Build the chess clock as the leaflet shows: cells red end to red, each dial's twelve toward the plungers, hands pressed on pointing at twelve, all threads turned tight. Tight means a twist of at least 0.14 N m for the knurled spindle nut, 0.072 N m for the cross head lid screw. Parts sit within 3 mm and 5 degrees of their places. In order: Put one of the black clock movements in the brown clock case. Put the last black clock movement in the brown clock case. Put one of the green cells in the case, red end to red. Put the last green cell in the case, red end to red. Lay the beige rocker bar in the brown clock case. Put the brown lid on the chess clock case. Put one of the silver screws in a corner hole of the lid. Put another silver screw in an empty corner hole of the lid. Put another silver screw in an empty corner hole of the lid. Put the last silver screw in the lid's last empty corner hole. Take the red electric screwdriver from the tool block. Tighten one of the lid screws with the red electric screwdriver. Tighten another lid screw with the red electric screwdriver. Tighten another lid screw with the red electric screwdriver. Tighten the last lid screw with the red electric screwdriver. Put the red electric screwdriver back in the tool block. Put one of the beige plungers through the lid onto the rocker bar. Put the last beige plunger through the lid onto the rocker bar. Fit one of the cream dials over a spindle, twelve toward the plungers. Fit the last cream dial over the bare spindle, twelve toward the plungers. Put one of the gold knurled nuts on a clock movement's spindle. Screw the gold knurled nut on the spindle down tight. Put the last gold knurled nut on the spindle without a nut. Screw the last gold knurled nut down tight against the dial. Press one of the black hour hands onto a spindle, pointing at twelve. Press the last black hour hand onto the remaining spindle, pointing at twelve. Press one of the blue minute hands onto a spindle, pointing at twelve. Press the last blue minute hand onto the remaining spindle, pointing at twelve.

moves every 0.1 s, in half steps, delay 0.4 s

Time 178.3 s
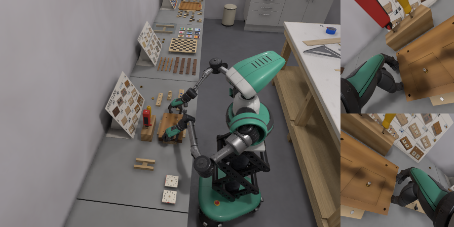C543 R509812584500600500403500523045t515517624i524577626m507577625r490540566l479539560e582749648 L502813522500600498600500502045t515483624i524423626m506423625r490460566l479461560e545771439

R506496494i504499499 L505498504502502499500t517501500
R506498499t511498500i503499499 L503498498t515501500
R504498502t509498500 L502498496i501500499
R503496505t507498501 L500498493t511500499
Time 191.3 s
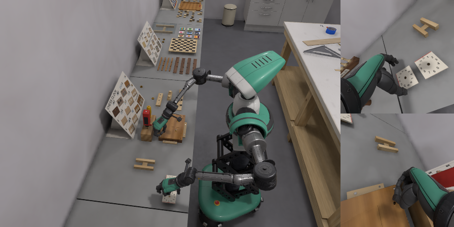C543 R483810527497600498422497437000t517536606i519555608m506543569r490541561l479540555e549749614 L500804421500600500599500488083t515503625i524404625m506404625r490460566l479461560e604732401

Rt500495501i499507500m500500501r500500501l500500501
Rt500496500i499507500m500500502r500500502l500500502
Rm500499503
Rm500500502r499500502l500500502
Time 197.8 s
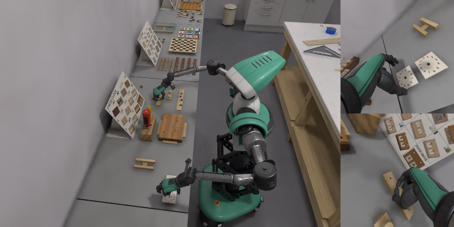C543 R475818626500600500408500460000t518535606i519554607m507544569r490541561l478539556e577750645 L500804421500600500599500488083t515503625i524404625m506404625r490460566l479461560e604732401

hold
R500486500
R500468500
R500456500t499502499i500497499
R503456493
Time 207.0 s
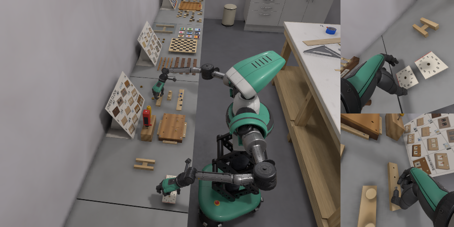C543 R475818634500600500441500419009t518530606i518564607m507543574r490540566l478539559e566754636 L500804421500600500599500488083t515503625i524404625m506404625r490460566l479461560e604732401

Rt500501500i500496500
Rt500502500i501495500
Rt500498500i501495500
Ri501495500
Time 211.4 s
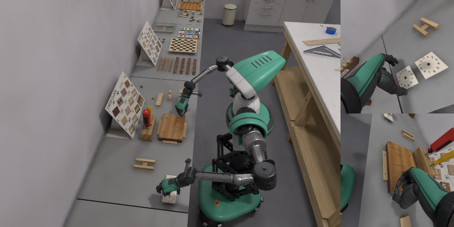C543 R523810577507600499441504419000t518536606i519555608m507543569r490541561l479540555e594747653 L500804421500600500599500488083t515503625i524404625m506404625r490460566l479461560e604732401

hold
R500504500t500501499i500499499
R500506500t499500500i500499500
R500506500t500499500i500501500
R499500503t500498500i500502500
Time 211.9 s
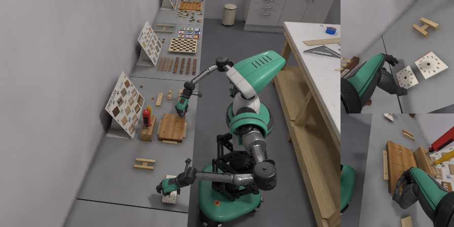C543 R523811577507600499441504419000t518536606i519555608m507543569r490541561l479540555e594747653 L500804421500600500599500488083t515503625i524404625m506404625r490460566l479461560e604732401

R493482511t501497501i500503500
R482466528t500496500i499503500
R457466559501508502500t500495501i499506500m500500502r500500502l500500502
R436478591501518502500t500497500r500499503e507488503
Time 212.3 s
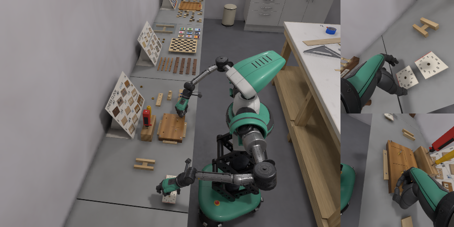C543 R523812577507600499441504419000t517535606i519556608m507543569r490541561l479540555e594747653 L500804421500600500599500488083t515503625i524404625m506404625r490460566l479461560e604732401

R422490614500528504500m500500502r500499503e507490503
R418496618501534506500i500502500m500500502r500500502l500500502
R416500619503536505500i500501500m500500502r500500502
R416502619503536505500m500500503
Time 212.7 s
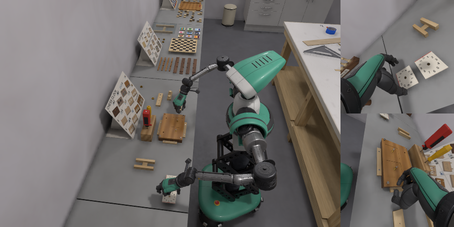C543 R515806589507600499436503423007t518530607i518562608m507543570r490541563l478540557e595745654 L500804421500600500599500488083t515503625i524404625m506404625r490460566l479461560e604732401

R416506619503536505500l500499501
R418510618503534505500
R421512612505528504500
R428514600505520504500e448506476
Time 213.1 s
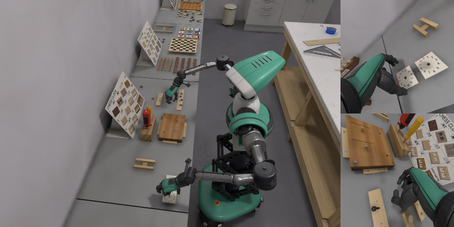C543 R497806613503600498419502441008t518530607i518564608m507543573r490540565l478540558e594745653 L500804421500600500599500488083t515503625i524404625m506404625r490460566l479461560e604732401

R445514576
R463512551
R482508525
R494502509
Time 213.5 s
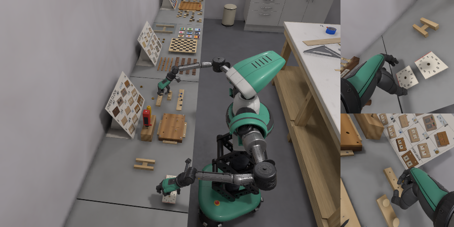C543 R479809639501600500409500459008t518530607i518564608m507543574r490540566l478539559e584747649 L500804421500600500599500488083t515503625i524404625m506404625r490460566l479461560e604732401

hold
hold
R500500500500502500500
hold
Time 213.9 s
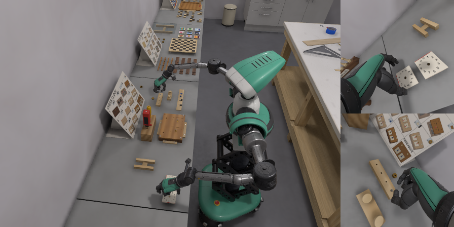C543 R476810643500600500409500459008t518530607i518564608m507543574r490540566l478539559e579749646 L500804421500600500599500488083t515503625i524404625m506404625r490460566l479461560e604732401

hold
R503514501
R506528501
R506536501
R503532501
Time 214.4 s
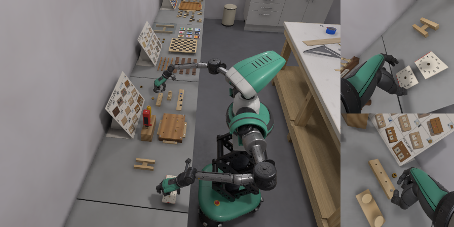C543 R476810643500600500408500460008t518530607i518564608m507543574r490540566l478539559e579749646 L500804421500600500599500488083t515503625i524404625m506404625r490460566l479461560e604732401

R500518500
hold
hold
hold
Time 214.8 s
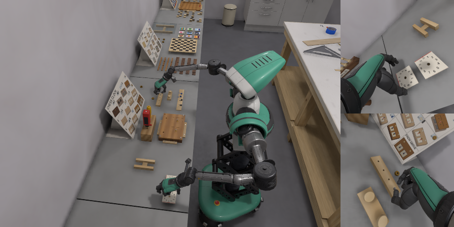C543 R477817644500600500408500460008t518530607i518564608m507543574r490540566l478539559e579751646 L500804421500600500599500488083t515503625i524404625m506404625r490460566l479461560e604732401

R500500500
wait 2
R500502500
hold
R502502499t500503500i500497500
R502502499t500505500i501495500
Ri501495500
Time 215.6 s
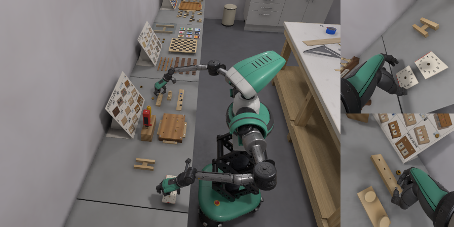C543 R476817644500600500408500460008t518530607i518564608m507543574r490540566l478539559e579752646 L500804421500600500599500488083t515503625i524404625m506404625r490460566l479461560e604732401

Ri501495500
Ri500495500
Rt500502500i500495500
Ri500495500
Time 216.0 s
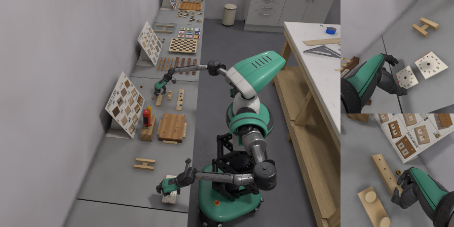C543 R477818643500600500408500460003t518534607i518560608m507543574r490540566l478539559e579752646 L500804421500600500599500488083t515503625i524404625m506404625r490460566l479461560e604732401

Rt500499499i500499500l501500500
Rt500500498i500499498m500500498r500500498l501500499
Rm500500497r500500497l501500498
Rt500503499i500498499m500500497l500500497
